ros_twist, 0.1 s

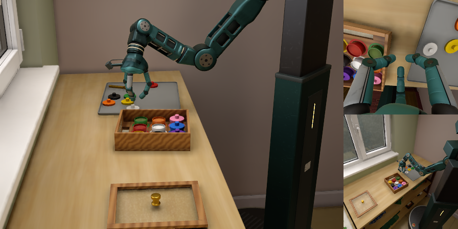R 329 427 103, 0 0 -100, 38 -92 0, 27, tips 0 -22 153, 19 11 152, -19 11 152. Base. Camera -879 1620 710, 61 -70 -37, -76 -65 0

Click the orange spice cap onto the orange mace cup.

twist: {linear: {x: 0.220, y: -0.055, z: -0.003}, angular: {x: 0.00, y: 0.04, z: -0.55}}
gripper: {position: 0.027}
thumb: {thumb_x: 0.000, thumb_y: 0.000, thumb_z: 0.000}
index: {index_x: 0.000, index_y: 0.000, index_z: 0.000}
middle: {middle_x: 0.000, middle_y: 0.000, middle_z: 0.000}
cmd_vel: {linear: {x: 0.000, y: 0.000}, angular: {z: 0.00}}
